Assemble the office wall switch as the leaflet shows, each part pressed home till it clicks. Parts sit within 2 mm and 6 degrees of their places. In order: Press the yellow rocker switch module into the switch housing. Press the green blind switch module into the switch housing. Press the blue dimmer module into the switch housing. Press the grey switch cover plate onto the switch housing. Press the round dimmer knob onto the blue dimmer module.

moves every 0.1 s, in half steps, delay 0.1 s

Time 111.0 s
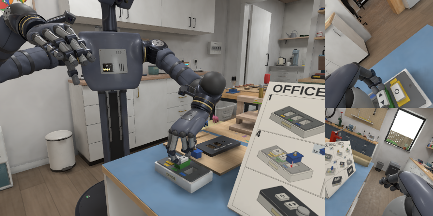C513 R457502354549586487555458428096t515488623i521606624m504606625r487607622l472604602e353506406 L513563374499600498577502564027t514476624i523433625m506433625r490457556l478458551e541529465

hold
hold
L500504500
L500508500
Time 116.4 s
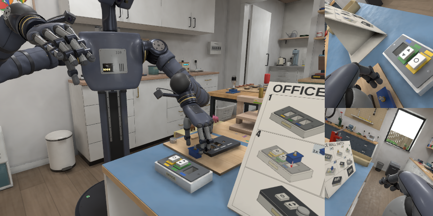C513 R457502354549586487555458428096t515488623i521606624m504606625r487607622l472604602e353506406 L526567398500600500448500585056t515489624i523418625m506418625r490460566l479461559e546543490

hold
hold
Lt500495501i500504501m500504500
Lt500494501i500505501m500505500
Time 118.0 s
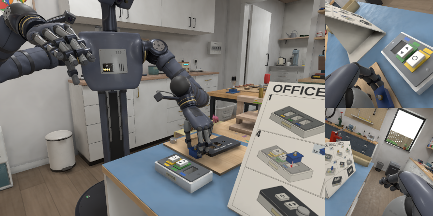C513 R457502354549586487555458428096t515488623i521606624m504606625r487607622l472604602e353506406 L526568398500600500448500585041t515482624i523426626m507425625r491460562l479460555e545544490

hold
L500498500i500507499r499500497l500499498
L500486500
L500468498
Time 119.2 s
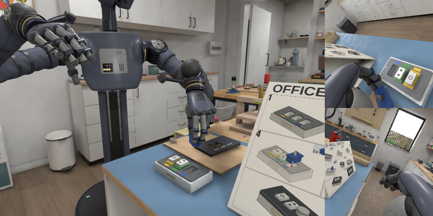C513 R457502354549586487555458428096t515488623i521606624m504606625r487607622l472604602e353506406 L524554390498600499483501598041t515482624i524426626m506426625r490459556l478458551e549536483

L492498461497554507500
L492498459497552507500
L489500457497552507500
L490502459497554505500
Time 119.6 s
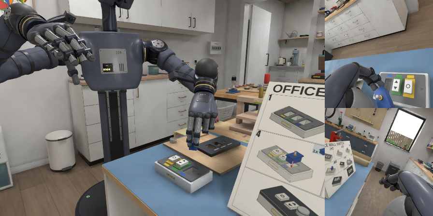C513 R457502354549586487555458428096t515488623i521606624m504606625r487607622l472604602e353506406 L522553380492600499526503596041t515482624i524426626m506426625r490457556l478458551e549532478

L492506459499554504500
L492508461501552504500
L492508465501546504500
L494510473499540504500
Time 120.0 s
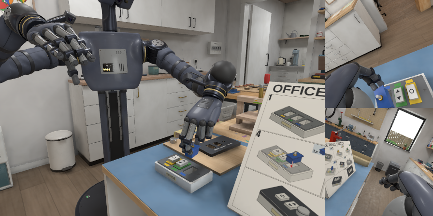C513 R457502354549586487555458428096t515488623i521606624m504606625r487607622l472604602e353506406 L520554372489599502557505582041t515482624i524426626m506426625r490457556l478458551e544526466

L495512483499530504500
L496514488498520502500
L499514494500512500500
L502514498
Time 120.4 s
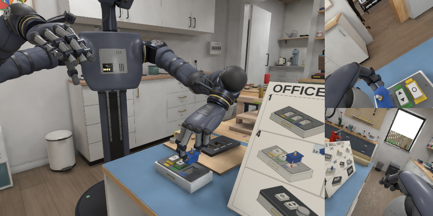C513 R457502354549586487555458428096t515488623i521606624m504606625r487607622l472604602e353506406 L518557368487599504575507565041t515482624i524426626m506426625r490457556l478458551e538521457

hold
hold
L500500500
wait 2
L500504500
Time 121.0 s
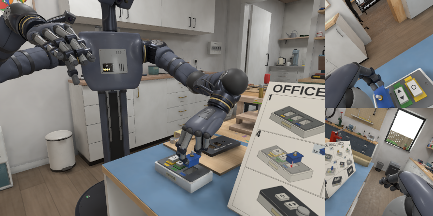C513 R457502354549586487555458428096t515488623i521606624m504606625r487607622l472604602e353506406 L519559367487599505576507565041t515482624i524426626m506426625r490457556l478458551e537521456

L500508500
L500512500502502500500
L500512500
L500510500
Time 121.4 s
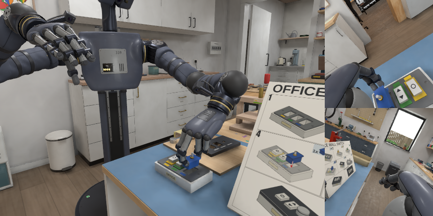C513 R457502354549586487555458428096t515488623i521606624m504606625r487607622l472604602e353506406 L519560367487599505576506564041t515482624i524426626m506426625r490457556l478458551e536521455

L500508502
L500506502
L500504500
L502504500
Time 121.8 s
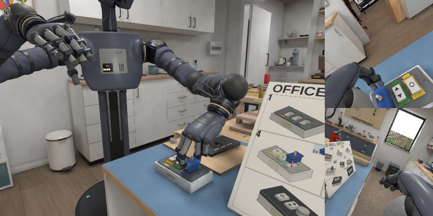C513 R457502354549586487555458428096t515488623i521606624m504606625r487607622l472604602e353506406 L519562368487599506577506564041t515482624i524426626m506426625r490457556l478458551e536521455

L502502500
L504502499
L502502500497500496500
L498504502497500492500
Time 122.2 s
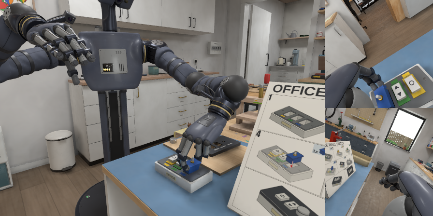C513 R457502354549586487555458428096t515488623i521606624m504606625r487607622l472604602e353506406 L519563367487599506577506564041t515482624i524426626m506426625r490457556l478458551e535521455

L496506503496500488500t500488498i498507499m501505499
L496506503494500487500
L494508503494500487500
L492508503496500490500
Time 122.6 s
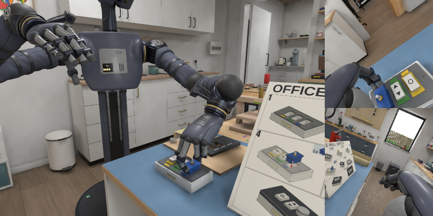C513 R457502354549586487555458428096t515488623i521606624m504606625r487607622l472604602e353506406 L519564367494600503577503564041t515482624i523426626m507425625r490457556l478458551e537523457

L496504501497500494500
L498502500
hold
hold
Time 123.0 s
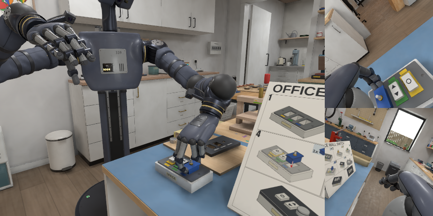C513 R457502354549586487555458428096t515488623i521606624m504606625r487607622l472604602e353506406 L518565368500600500577500564041t515482624i523426626m507426625r490457556l478458551e537525459

Lt500492499i500504499m500503499
L500498500t500498500i500501500m500501500
L500494500t500501500i500499500m500499500
L500488500t500502500i500498500m500497500
L500484500t500503500i500496500m500496500
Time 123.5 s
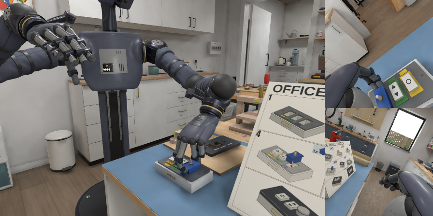C513 R457502354549586487555458428096t515488623i521606624m504606625r487607622l472604602e353506406 L518565368500600500577500564043t515483624i523425626m507425625r490457556l478458551e537525459

L500484500t500499500i501505500m499505500r500503510l501503509
L502490500t500498500
Lt501480497i500509499m499509498r500502507l500501506
L502498502t500496500i500503500m500503500r500500503l500500502
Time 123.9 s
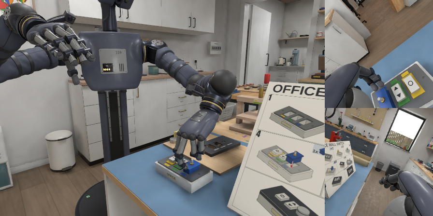C513 R457502354549586487555458428096t515488623i521606624m504606625r487607622l472604602e353506406 L518562368500600500577500564042t515484624i524427626m506427625r490460563l479461557e538524459

Lt500492500i500505500m500508500
Lt500494501i500504500m500503501
Li500501500m500505500
Lt500496500i500499500m500504500
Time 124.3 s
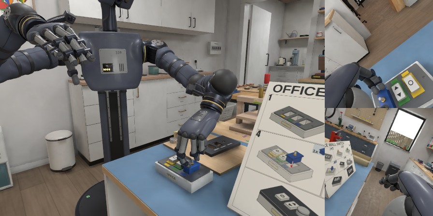C513 R457502354549586487555458428096t515488623i521606624m504606625r487607622l472604602e353506406 L519562368500600500577500564024t515473624i524432626m506435625r490460566l479461559e538524459

Lt500497499i500503499m500502499
Lt501485495i499511498m500508497r500500498l500499498
Lt503475490i498517496m499512495r500500497l501500497
L500500500t503472487i498518494m499513494l501500497
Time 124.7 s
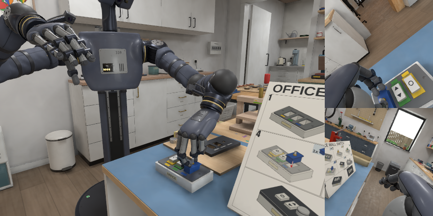C513 R457502354549586487555458428096t515488623i521606624m504606625r487607622l472604602e353506406 L519562368500600500577500564015t515466623i524434625m506439624r490460566l479461559e538524459

Lt503479490i498517494m500507497r500500497l501500497
L500504500t502487495i498512496m500502499r500500497
L500510500t502492497i497509497m500499500l500500498
L500514500t502497499i498507498m500498501r500500497l500500498
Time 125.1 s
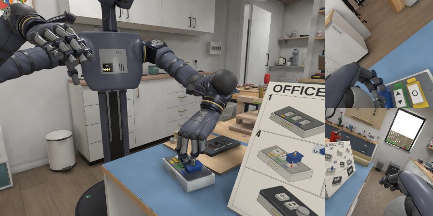C513 R457502354549586487555458428096t515488623i521606624m504606625r487607622l472604602e353506406 L519562368500600500577500564003t514459621i525436625m506445622r491460562l479461555e538524459

L500518500t501500500i499504499m500496502l500500498
L500522500t500503502i500500501m500500501r500499497l500499498
L500526500t500504502i500499501m500500501
L500530498t499504502i500499500r499499499l500499500
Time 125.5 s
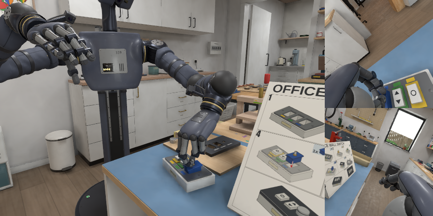C513 R457502354549586487555458428096t515488623i521606624m504606625r487607622l472604602e353506406 L519563368500600499577501564000t517457621i523442624m506442624r491460559l479461553e538524459

L500534498t498512504i501497501m500496502r499501508l500501507
L500538500t497514504
L502538500t496515505r500500506
Lt495516504
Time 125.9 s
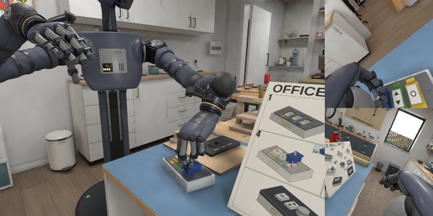C513 R457502355550586487555457428096t515488623i521606624m504606625r487607622l472604602e353506406 L518563368500600499577501564005t518460622i524439625m506440625r490460564l479461558e537524459

Lt495517504r500500501
L503506495500500500500t495517504r500500501
Lt494518504
Lt495516503
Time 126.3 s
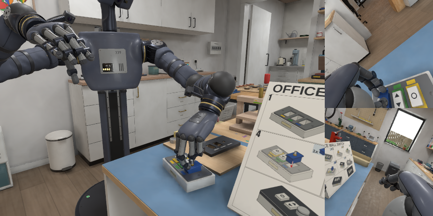C513 R457502355550586487555457428096t515488623i521606624m504606625r487607622l472604602e353507406 L517563367500600499577501564011t517465623i524439625m506439626r490460566l479461559e537524458

hold
Lt496508501
hold
Lt497504501
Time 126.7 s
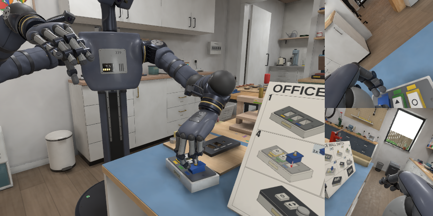C513 R457502354549586487555458428096t515488623i521606624m504606625r487607622l472604602e353506406 L517562367500600498577501564020t514474626i524439625m506439626r490460566l479461559e537524458

L506516501t498503500
L506518501t498502500
L506520501t498501500
L504520499t498500500
hold
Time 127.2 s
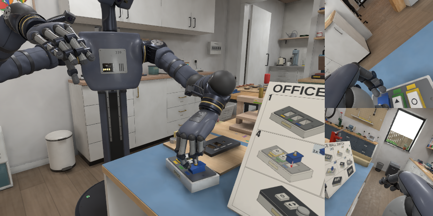C513 R457502355550586487555457428096t515488623i521606624m504606625r487607622l472604602e353506406 L518562367500600498577501564018t514472626i524439625m506439626r490460566l479461559e537524458

L504520499t498499499
Lt499498499
Lt499497499
L504520499t499497499
L502522500t499496499
L502524500
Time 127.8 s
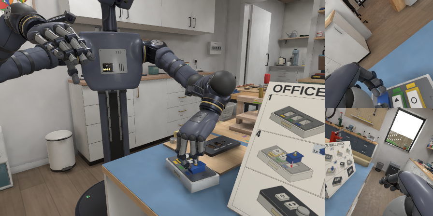C513 R457502355549586487555457428096t515488623i521606624m504606625r487607622l472604602e353506406 L518563367500600498577501564017t515471624i524439625m506439626r490460566l479461559e537524458

L502526500t499495500
hold
L500528498t499494500
L500528498t499494499
hold
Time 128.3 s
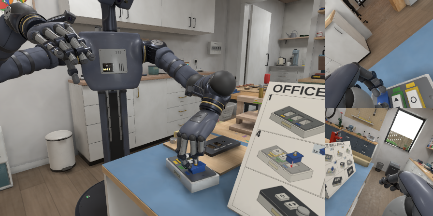C513 R457502355550586487555457428096t515488623i521606624m504606625r487607622l472604602e353506406 L518563367501600498577501564017t515470625i524439625m506439626r490460566l479461559e537524458

Lt500494499
Lt500494499
Lt500494499
L500512500
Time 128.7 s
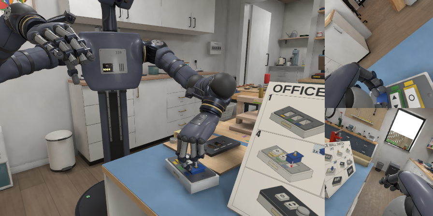C513 R457502354549586487555458428096t515488623i521606624m504606625r487607622l472604602e353506406 L518564367500600498577501564015t514469625i524439625m506438626r490460566l479461559e537525458

L500508498t501495499
L500502498t501498499i500498500m500498500
L500498500t501499499
L500496500t501501499i500498500
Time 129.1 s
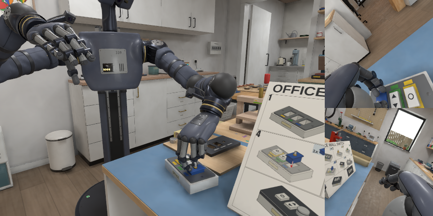C513 R457502354549586487555458428096t515488623i521606624m504606625r487607622l472604602e353506406 L518564367500600499577501564012t514466624i524439625m506438626r490460566l479461559e537525458

Lt501502500
Lt500503501
Lt500503501
hold
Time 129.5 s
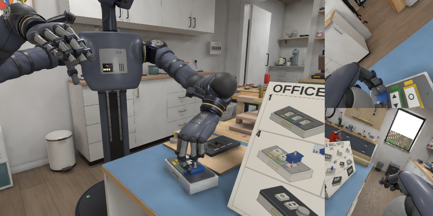C513 R457502354549586487555458428096t515488623i521606624m504606625r487607622l472604602e353506406 L518563367500600498577501564017t515468624i524437625m506437626r490460566l479461559e537524458

L502500500502504500500
L506500499502510500500
L508498497500516500500
L510498496500518500500
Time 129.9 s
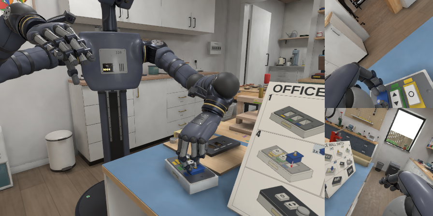C513 R457502354549586487555458428096t515488623i521606624m504606625r487607622l472604602e353506406 L519563367500600499580501560018t515469624i524437625m506437626r490460566l479461559e536523457

L508498499502516500500
L508498499502512500500
L504502499502508500500
L502506500500504500500
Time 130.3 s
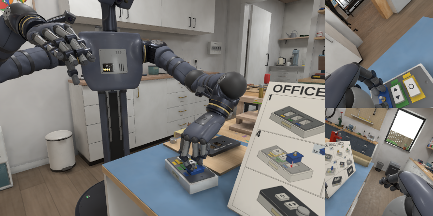C513 R457502354549586487555458428096t515488623i521606624m504606625r487607622l472604602e353506406 L521563366500600500586500551018t515469624i524437625m506437626r490460566l479461559e534519453

L500510500
L500512500
L500516500
L500520500
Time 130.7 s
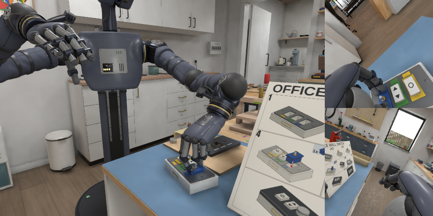C513 R457502354549586487555458428096t515488623i521606624m504606625r487607622l472604602e353506406 L521564366500600500586500550018t515469624i524437625m506437626r490460566l479461559e534519453

L500524502
L500526502
R502502498 L502530502
L502532502m501498501
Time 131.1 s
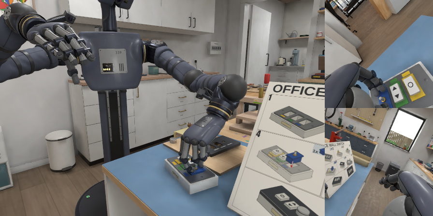C513 R457502354549586487555457428096t515488623i521606624m504606625r487607622l472604602e353506406 L521565366500600499586501550018t515471625i524437625m506438625r490460566l479461559e533519453

hold
L500526502
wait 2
L500508502
L500492502t501499500
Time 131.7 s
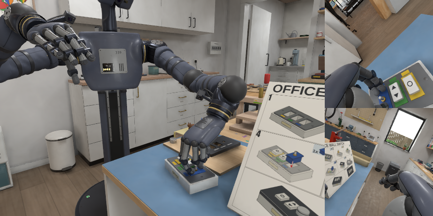C513 R457502355549586487555457428096t515488623i521606624m504606625r487607622l472604602e353506406 L521566366500600499586500550018t515470624i524437625m507437625r490460566l479461559e533519452

L500474500t501499500
L500458502
L496444515500494500500t500501500
L494438529500488500500t500505500i500496500m500497500
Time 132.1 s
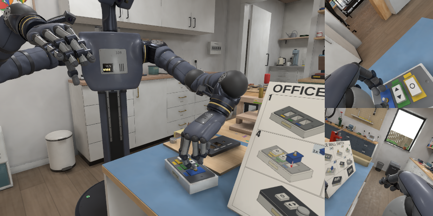C513 R457502354549586487555458428096t515488623i521606624m504606625r487607622l472604602e353506406 L521561366500600500586500550018t515469624i524437625m507436626r490460566l479461559e534518453

L493450548500474500500t500513500i500488500m500488500
L490464562500460500500t500520500i500480500m499480500e558538576
L486478577500450502500t500525500i500475500m499475500
L484488590500446502500t500526500i500474500m500474500
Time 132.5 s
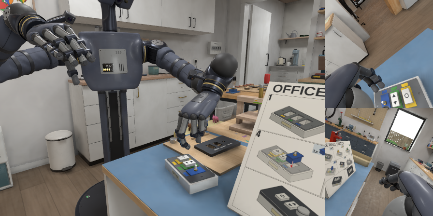C513 R457502354549586487555458428096t515488623i521606624m504606625r487607622l472604602e353506406 L519550375500600500576500565041t515481625i524425626m507425626r490460566l479461559e544524464

L491496595500442502500t500523498i500478498m500477499
L503498595502442502500i500487498
L526498587502442502500
L549500577502442500500
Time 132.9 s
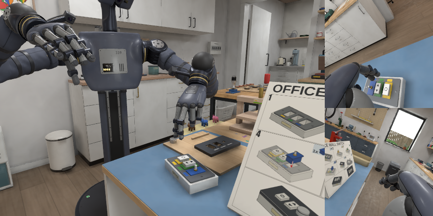C513 R457502354549586487555458428096t515488623i521606624m504606625r487607622l472604602e353506406 L518549395500600500543500590096t515510623i524396624m506395625r490460566l479461559e554531485

L568500562500440500500t500501500
L582502546500440500500
L586508535502442500500
L588520531502442500500
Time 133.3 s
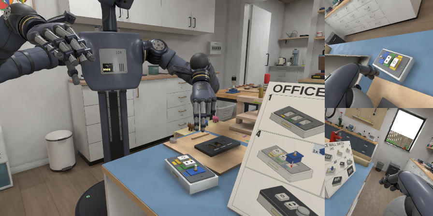C513 R457502354549586487555458428096t515488623i521606624m504606625r487607622l472604602e353506406 L531549408500600499500501600096t515512623i524394624m506393625r490460566l479461559e560531502

L575534525502446500500
L553546518500452500500
L532550511500462500500
L513546506502470500500
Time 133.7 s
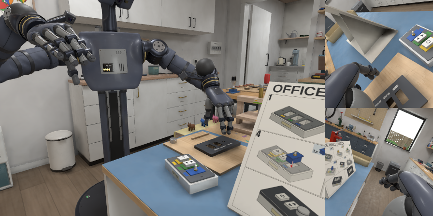C513 R457502354549586487555458428096t515488623i521606624m504606625r487607622l472604602e353506406 L547555414500600500461500592096t515512623i524394624m506393625r490460566l479461559e561531510

L502536502502480498500
L500524500
L500514500
hold
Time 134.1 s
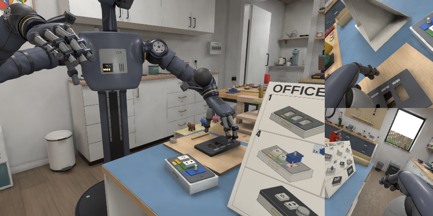C513 R457502354549586487555458428096t515488623i521606624m504606625r487607622l472604602e353506406 L549563415500600500448500585096t515512623i524394624m506393625r490460566l479461559e559535511

hold
hold
hold
L500500500
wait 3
L500514498
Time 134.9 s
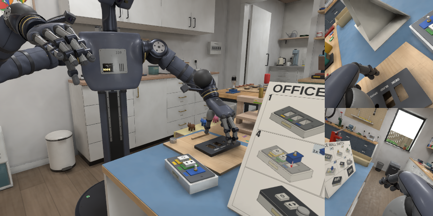C513 R457502354549586487555458428096t515488623i521606624m504606625r487607622l472604602e353506406 L549564415500600500448500585096t515512623i524394624m506393625r490460566l479461559e558535511

L500528498
L498532498498500500500
L498526498
L500520500
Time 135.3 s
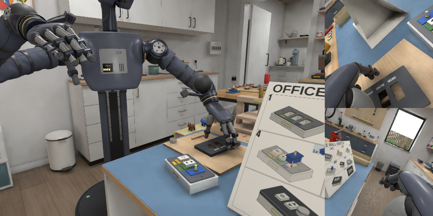C513 R457502354549586487555458428096t515488623i521606624m504606625r487607622l472604602e353506406 L549568414500600500448500585096t515512623i524394624m506393625r490460566l479461559e557537512

L500512500
L500506500
hold
hold
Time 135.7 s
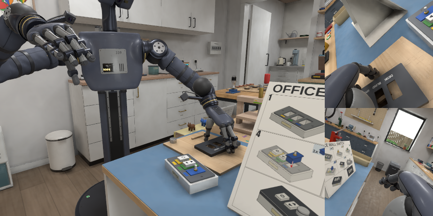C513 R457502354549586487555458428096t515488623i521606624m504606625r487607622l472604602e353506406 L549572414500600499448501585096t515512623i524394624m506393625r490460566l479461559e557538513

Lt500491501i500508501m500505500
Lt500490501i500509501
Lt500491501i500508501m500506500
Lt500493500i500506500m500506500
Lt500493500i500506500m500506500
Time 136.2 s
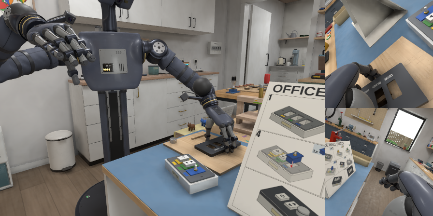C513 R457502354549586487555458428096t515488623i521606624m504606625r487607622l472604602e353506406 L549572414500600499448501585087t515503624i524403625m506399625r490460566l479461559e557538513

Lt500499500i500501500m500506500
Lm500501500
Lt500489501i499507501m500504500r500500499
Lt500478500i499511501m500507500r500500497l500500498
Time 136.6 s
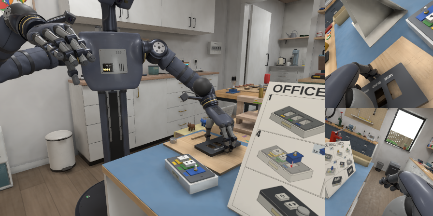C513 R457502354549586487555458428096t515488623i521606624m504606625r487607622l472604602e353506406 L549572414500600499448501585084t515503624i524404625m506404625r490460566l479461559e557538513

Lt501472499i499514501m500511500l501500497
Lr500500497
Lt501475500r500500497l501499497
Lr500500497
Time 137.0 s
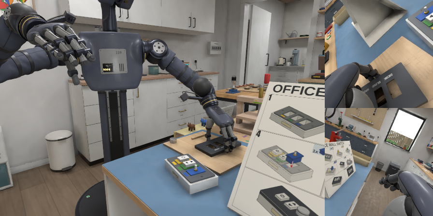C513 R457502354549586487555458428096t515488623i521606624m504606625r487607622l472604602e353506406 L549572414500600499448501585080t515499624i524404625m506404625r490460563l479461557e557538513

Lr500500497l500500498
Lr500499497l500500498
L500496500
L500484500
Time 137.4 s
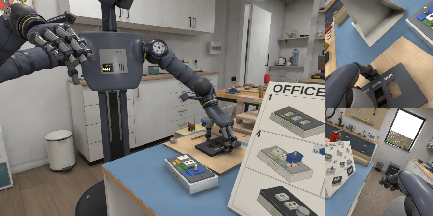C513 R457502354549586487555458428096t515488623i521606624m504606625r487607622l472604602e353506406 L549572414500600499448501585080t515500624i524404625m506404625r490460560l479460554e557538513

L500468500500502500500t502475499r500499498l500499498
L499448496500504500500
L499434492500510500500
L495428483500528502500r500499499l500499499
